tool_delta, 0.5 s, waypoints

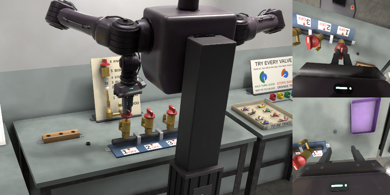R 299 741 1726, 0 100 0, 90 0 43, 64. L -36 718 1519, 0 100 0, -82 0 -57, 12. Base. Camera 896, 2 40 92, 100 -6 0

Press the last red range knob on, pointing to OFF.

R500500500499500500500 L500500512500500500488 B500500500
